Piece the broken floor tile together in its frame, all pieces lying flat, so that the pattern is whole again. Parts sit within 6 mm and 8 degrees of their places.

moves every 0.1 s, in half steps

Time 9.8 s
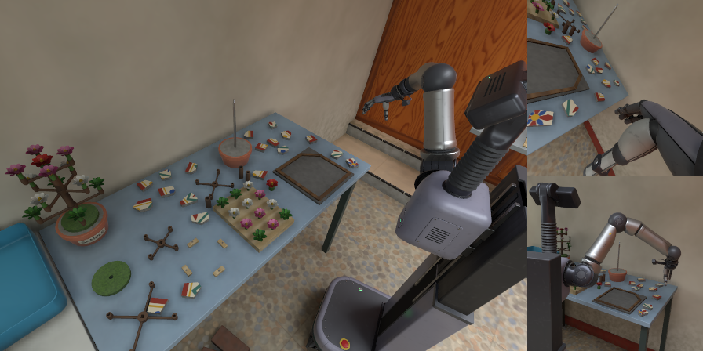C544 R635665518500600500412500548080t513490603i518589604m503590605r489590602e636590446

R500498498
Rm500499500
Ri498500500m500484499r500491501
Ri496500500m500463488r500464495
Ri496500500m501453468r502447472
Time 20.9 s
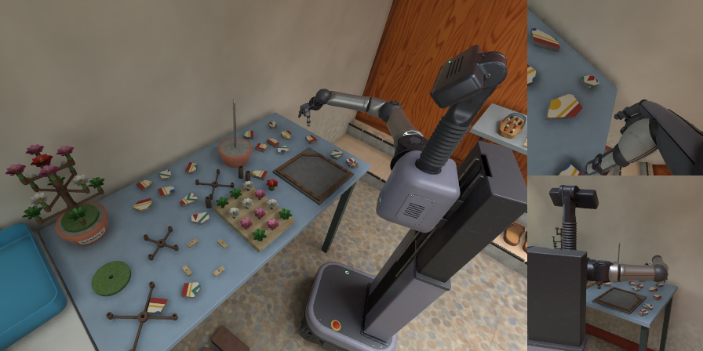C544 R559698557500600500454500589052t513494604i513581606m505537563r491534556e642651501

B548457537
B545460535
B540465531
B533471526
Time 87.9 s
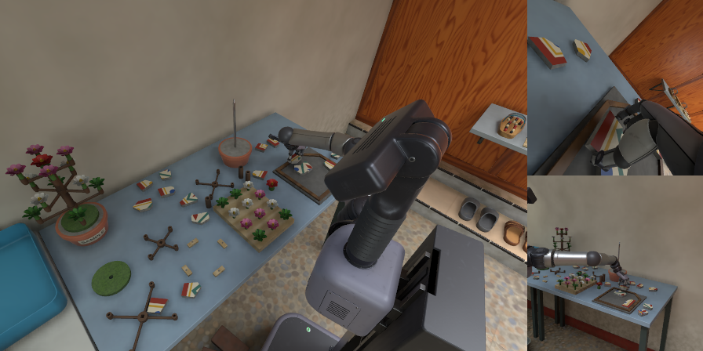C544 R547709492500600499573500569038t513504605i512572605m506538553r492535547e586646427

hold
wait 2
R506500500502502500500
R512504503
R518506505500504500500t502515499r500501499
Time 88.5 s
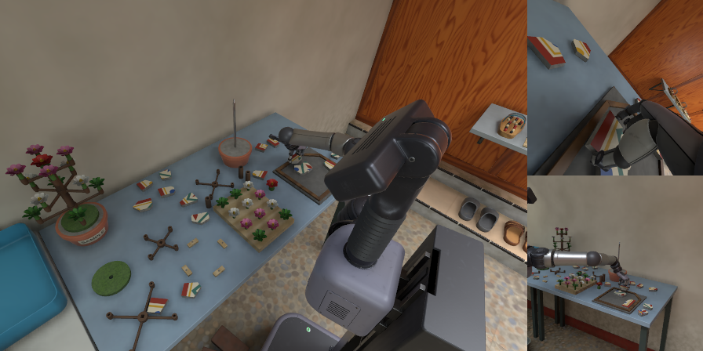C544 R548710492500600500573500568038t513504605i512572605m506538553r492535547e587646427

R518506507500504500500
R516504505500504500500
R512504503
R508506502
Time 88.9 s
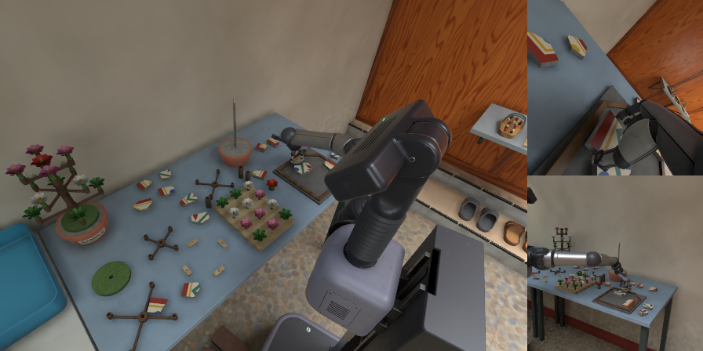C544 R551711493500600500575500567038t514504605i512572605m506538553r492536547e587647427

R504510500
R502512496
R502510494
R502510494
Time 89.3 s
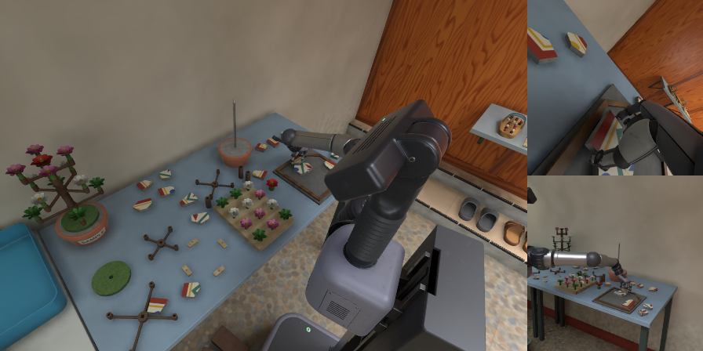C544 R552713493500600500575500567038t514504605i512572605m506538553r492536547e587647427

R502510494
R500512496
R496510496t499515499
R496506498
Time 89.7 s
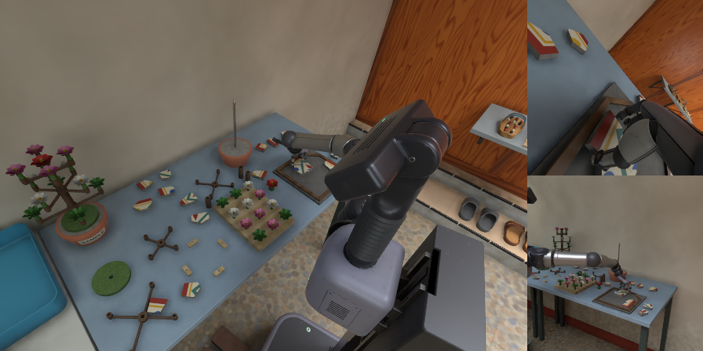C544 R552715493500600500575500566038t514504604i512572605m506538553r492536547e587647427

hold
hold
hold
R498498498
R496498498
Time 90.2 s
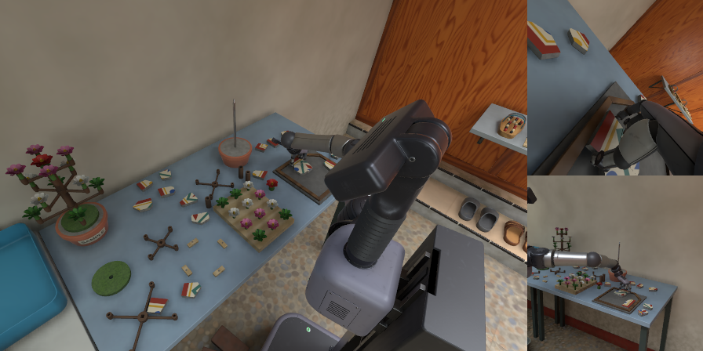C544 R551716493500600500575500567038t512504604i512572605m506538553r492536547e587647427

hold
hold
hold
R500498498t501508500i501493500
R500500498t501500500i501500500
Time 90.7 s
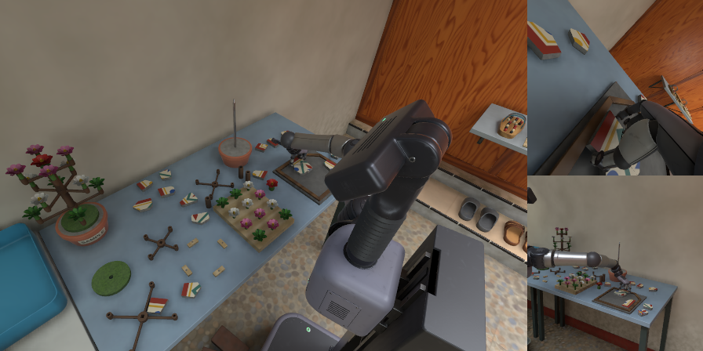C544 R551716493500600500575500566039t513504604i512573605m506538553r492536547e586647427

R500498498t500498500i500501500
R500494498t500497500i500502500
R500478498t500497500i500503500
R494460494t500497500i500504500
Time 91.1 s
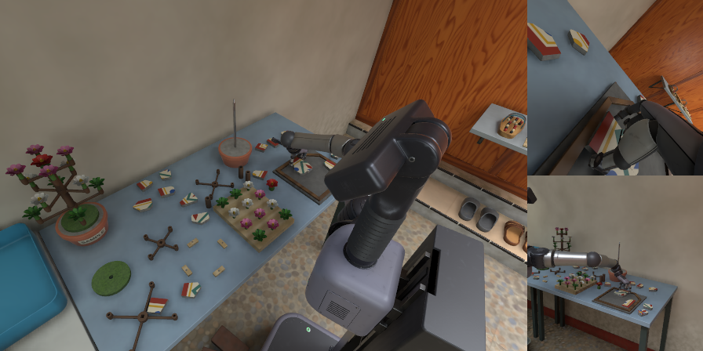C544 R551714493500600500575500567044t513500604i512576605m506538553r492536547e586647427

R473446477500496500500t500499500m500499503r500499502e512496499
R443442455500492500500i500502500m500500505r500498505
R416448435500486500500m500500505r500498506
R400454421500484500500m500500505r500499505
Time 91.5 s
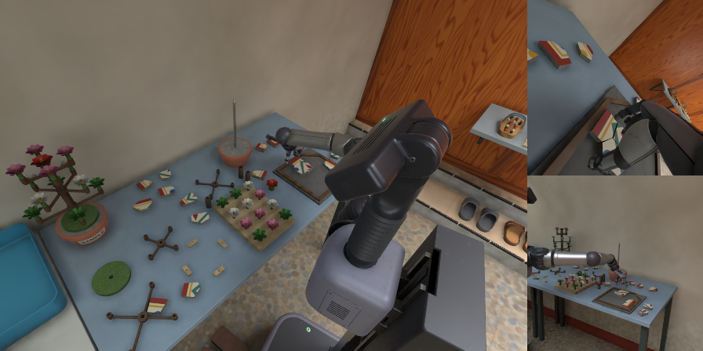C544 R542706486500600500572500570045t513500604i512579605m506537558r492534552e587646427

R402436425500482500500m500500504r500499504
R414410433500482500500m500500504
R429388444500482500500
R441386451500482500500
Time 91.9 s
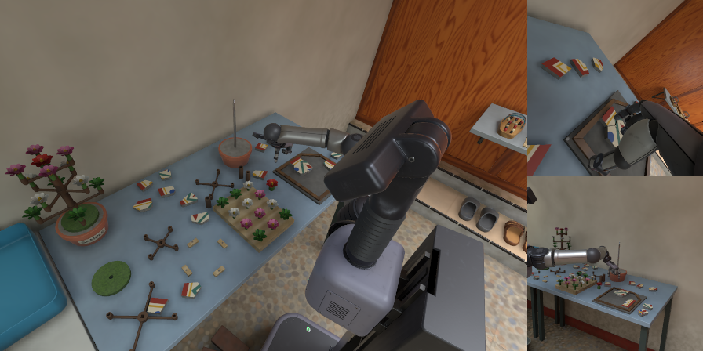C544 R529693476500600500564500577045t513500604i512579605m506537562r492533555e583642428

R450408459500486500500
R458434466500488500500
R471462476
hold
